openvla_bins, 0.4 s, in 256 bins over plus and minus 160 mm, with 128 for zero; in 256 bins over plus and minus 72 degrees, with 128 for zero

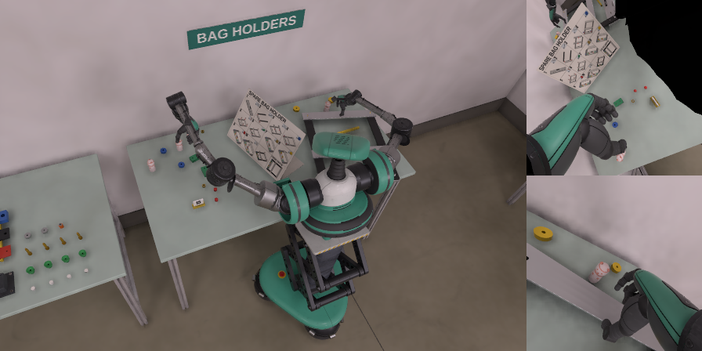R 439 -377 2299, -6 60 80, -11 -80 59, 40, tips 14 10 120, 15 85 122, 6 44 65, -10 42 57, -22 42 52. L -340 -150 1711, -46 69 56, -75 3 -66, 44, tips 15 -17 125, 21 -76 125, 4 -76 125, -12 -77 122, -27 -79 109. Base. Camera 1652, 6 -60 -80

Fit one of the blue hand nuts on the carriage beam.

117 114 99 128 127 126 117 128 127 129 128 129 128 128 128 131 129 126 133 128 127 131 128 128 128 128 128 128 117 128 128 128 128 128 128 128 128 128 128 128 128 128 128 128 128 128 128
